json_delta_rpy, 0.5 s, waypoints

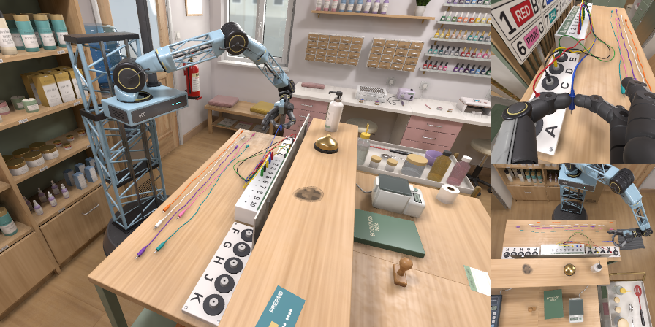R 605 496 108, 33 -76 -57, -92 -39 -1, 4, tips 0 -15 158, 30 95 176, 0 11 160, -30 95 176. Camera 1168 -727 682, -46 72 -52, 83 56 4

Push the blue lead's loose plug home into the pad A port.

{"arm": {"position": {"x": 63.8, "y": 48.3, "z": -7.6}, "rotation": {"roll": -23.7, "pitch": -8.6, "yaw": 19.9}, "grip": 0.00, "thumb": {"thumb_x": 0.0, "thumb_y": 7.3, "thumb_z": -4.4}, "index": {"index_x": 0.0, "index_y": -0.4, "index_z": 0.2}, "middle": {"middle_x": 0.0, "middle_y": -11.5, "middle_z": -6.4}, "ring": {"ring_x": 0.0, "ring_y": 0.1, "ring_z": -0.1}}}
